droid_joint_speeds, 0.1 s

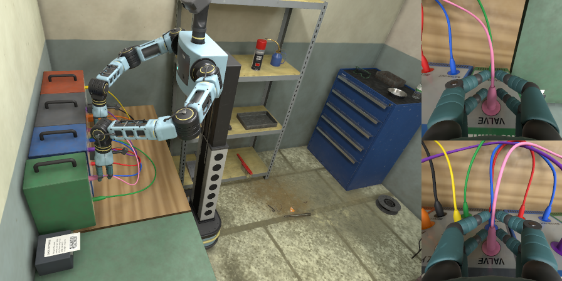R joints 68 6 -81 69 64 -86 -31, 511 14 1057, 6 0 -100, -4 100 0, 6, tips 19 -9 128, 19 13 129, -19 14 130, -19 -14 130. L joints 70 58 -85 85 78 -74 -58, 521 345 1055, 7 0 -100, -6 100 0, 5, tips 19 12 129, 19 -9 129, -19 -14 130, -19 16 131. Torso joints 914. Base. Camera 518 1256 1916, -35 -72 -60, -93 35 13

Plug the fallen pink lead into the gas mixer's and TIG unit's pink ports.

[0.11, 0.07, -0.11, 0.17, 0.12, 0.00, 0.12, 0.70, 0.000, -0.014, -0.002, 0.000, 0.021, -0.001, 0.000, 0.021, -0.005, 0.000, -0.016, -0.004, 0.09, 0.14, 0.04, 0.22, 0.03, -0.12, 0.06, 0.70, 0.000, 0.019, -0.003, 0.000, -0.026, -0.005, 0.000, -0.015, 0.004, 0.000, 0.010, 0.002, -0.006, 0.004, 0.000, 0.00]
